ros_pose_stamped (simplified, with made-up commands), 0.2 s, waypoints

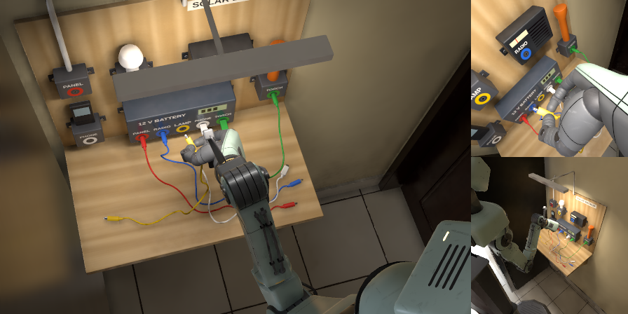R 602 -57 1198, 68 37 -63, 14 -91 -39, 0, tips 23 42 129, 25 66 131, 8 54 76, -13 51 67. Base. Camera 134 317 2405, 29 -32 -90, -64 -76 7
pose: {position: {x: 0.6017, y: -0.0568, z: 1.1977}, orientation: {x: -0.903, y: 0.012, z: -0.374, w: 0.213}}
gripper: {position: 0.0000}
thumb: {thumb_x: 0.0227, thumb_y: 0.0419, thumb_z: 0.1289}
index: {index_x: 0.0246, index_y: 0.0659, index_z: 0.1313}
middle: {middle_x: 0.0082, middle_y: 0.0541, middle_z: 0.0755}
ring: {ring_x: -0.0134, ring_y: 0.0514, ring_z: 0.0669}
base: {forward: 0.0000, left: 0.0000, turn_left: 0.000}

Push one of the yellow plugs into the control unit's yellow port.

pose: {position: {x: 0.6083, y: -0.0615, z: 1.1799}, orientation: {x: -0.915, y: 0.030, z: -0.355, w: 0.191}}
thumb: {thumb_x: 0.0231, thumb_y: 0.0475, thumb_z: 0.1264}
index: {index_x: 0.0255, index_y: 0.0602, index_z: 0.1282}
middle: {middle_x: 0.0082, middle_y: 0.0543, middle_z: 0.0757}
ring: {ring_x: -0.0134, ring_y: 0.0511, ring_z: 0.0672}
base: {forward: 0.0001, left: 0.0000, turn_left: 0.000}
